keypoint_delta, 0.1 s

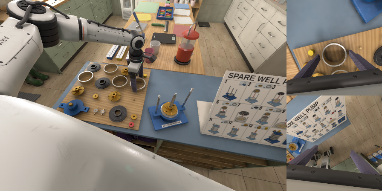R 480 157 40, 0 100 0, 62 0 -78, 128. L -32 498 452, 0 100 0, -27 0 -96, 112. Base. Head 23 54. Camera 1358, 0 81 58, 100 0 0

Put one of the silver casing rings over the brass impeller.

R500500500 L500506500500500500500500500 E500500
